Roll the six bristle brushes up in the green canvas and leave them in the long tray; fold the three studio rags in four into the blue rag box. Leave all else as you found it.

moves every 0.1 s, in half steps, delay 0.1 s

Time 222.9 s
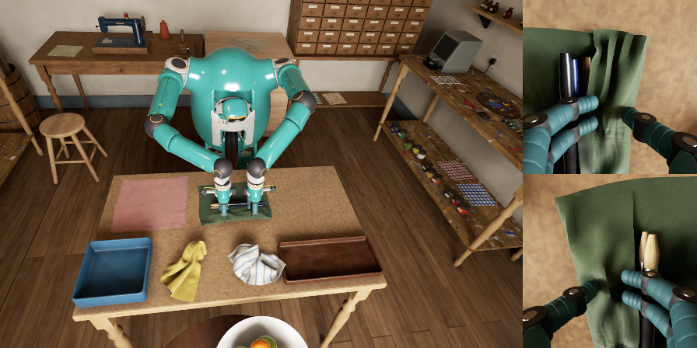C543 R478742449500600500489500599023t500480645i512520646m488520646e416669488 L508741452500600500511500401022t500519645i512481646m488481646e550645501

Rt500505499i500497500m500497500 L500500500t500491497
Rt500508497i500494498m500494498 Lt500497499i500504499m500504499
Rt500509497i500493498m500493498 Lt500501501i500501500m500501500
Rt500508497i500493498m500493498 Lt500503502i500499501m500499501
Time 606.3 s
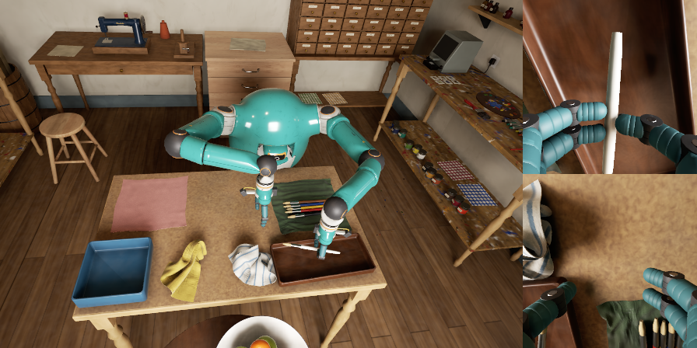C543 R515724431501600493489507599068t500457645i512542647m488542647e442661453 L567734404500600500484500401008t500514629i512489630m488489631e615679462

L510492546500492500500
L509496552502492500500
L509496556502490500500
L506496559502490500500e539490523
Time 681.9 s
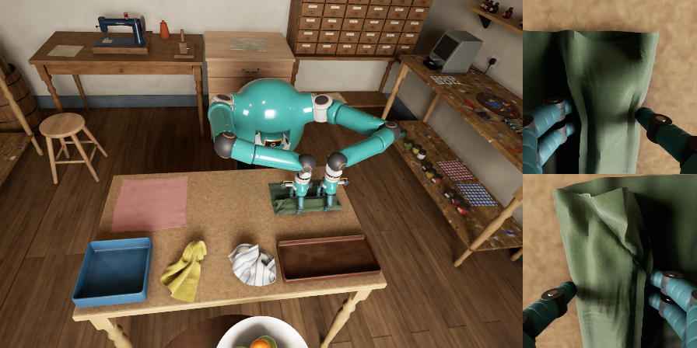C543 R554745464500600501489499599067t500457646i512541647m488541647e480673470 L584744468500600501511501401051t500535645i512468646m488467646e645679510

R500500498498500500500t500501500i500499500
R500500500496500499500i500499500 L500500500496500499500t500500501i500499500m500501500
R500498502494500499500t500502500m500499500 L500498500494500499500t500500501m500499500
R500498502492500499500t500503500i500498500m500498500 L500496502492500499500t500506500i500492500m500493500
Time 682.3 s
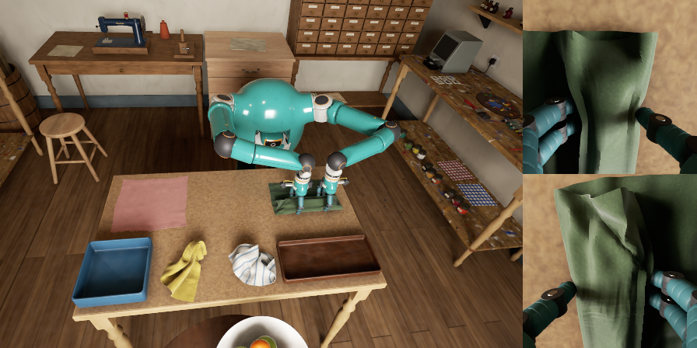C543 R554745464500600499489501599067t500457646i512541647m488541647e480673470 L584744468500600499511499401051t500536646i512468646m488468646e646679510

R500496500490500499500t500506500i500495500m500495500 L500496502490500499500t500501500i500497501m500497501
R500496500490500499500t500510499i500492499m500492499 L500496502490500499500t500505499i500494500m500494500
R500496502490500499500 L500498502492500499500t500501499i500498500m500498500
R497498504490500499500i500494499m500494499 L500498502492500499500t500502500i500498500m500498500
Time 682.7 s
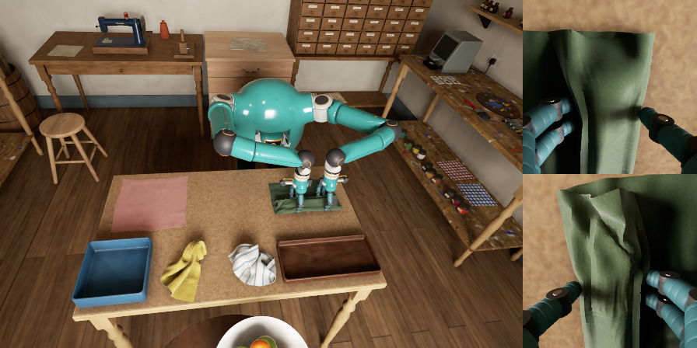C543 R554744464501600491489509599052t500466645i512535646m488535646e480671471 L584743468501600492511492401061t500540645i512462646m488462647e647678512

R499498504490500499500t500504500i500496500m500495500 L500496502490500499500t500499500
R500498502490500499500t500502500i500498500m500497500 L500496502490500499500
R500498502490500499500t500499500i500500501m500500501 L500498502490500499500i500501500m500501500
R500498502490500499500t500495500i500504500m500504500 L499498504492500499500t500497500i500503500m500503500
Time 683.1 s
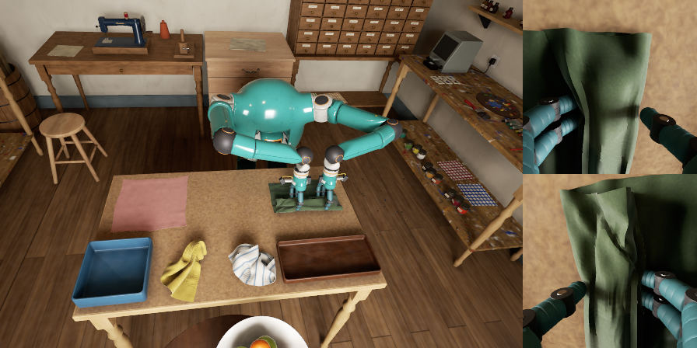C543 R554743464502599484489516598048t500468645i512533646m488532646e479669471 L583742469502599485511484402061t500539645i512461646m488461647e648678513

R499498504490500499500t500497500i500502500m500502500 L500498502492500499500t500499500i500501500m500501500
R499498504490500499500t500497500i500502500m500502500 L500498502490500499500t500497500i500502500m500502500
R499498504490500499500t500500501i500499500m500500501 L499498504490500499500t500499500
R499498504490500499500 L499498504492500499500t500498500i500502500m500502500
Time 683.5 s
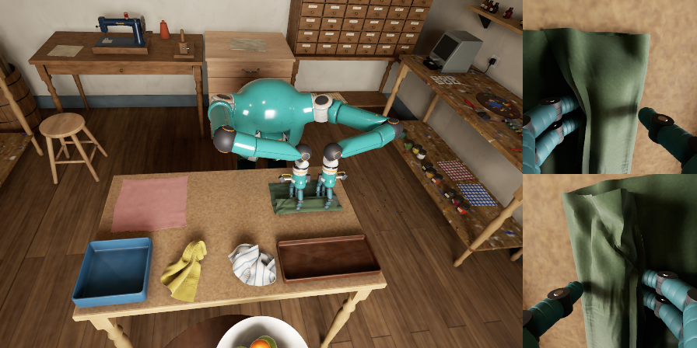C543 R554743465503597477489523597054t500464645i512535646m488535646e480668471 L583742469503598479511478403057t500537645i512463646m488463647e649678514

R500498502490500499500t500501500m500498500 L499498504492500499500t500499500i500501500m500501500
R499498504490500499500t500503499i500498500m500497499 L499498504490500499500t500498500i500501500m500502500
R499498504490500499500t500501500i500499501m500499500 L499498504492500499500t500499500m500501500e505492507
R499500504490500499500t500502500i500499500m500498500 L499498504492500499500t500498500i500501500m500502500
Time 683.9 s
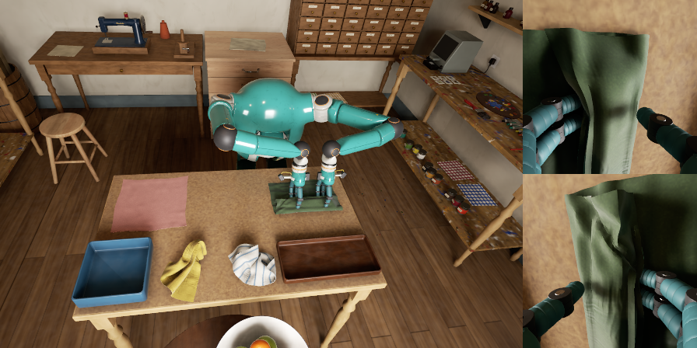C543 R554742466504595470489530595051t500466645i512534646m488533646e480666472 L583742470503596472510472405055t500536645i512464646m488464647e650678515

R497500504490500499500t500500501m500499500 L500498502492500499500t500495499i500504499m500504499
Rt500503500i500498500m500498500 L500502502494500499500t500498500i500504500m500503500
R500498500t500501500i500499500m500499500 Lt500497500i500503500m500503500
Lt500501500m500501500
